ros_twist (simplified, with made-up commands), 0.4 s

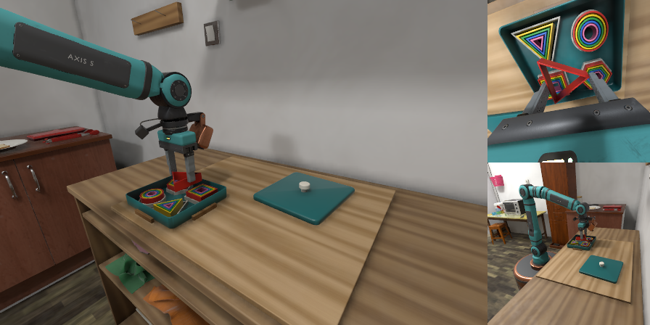R 606 24 92, 0 0 -100, -7 100 0, 75. Base. Camera 304 -543 340, 65 68 -34, 71 -70 -5

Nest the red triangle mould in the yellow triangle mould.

twist: {linear: {x: -0.102, y: -0.042, z: -0.004}, angular: {x: -0.02, y: -0.01, z: 0.69}}
gripper: {position: 0.072}
cmd_vel: {linear: {x: 0.000, y: 0.000}, angular: {z: 0.000}}
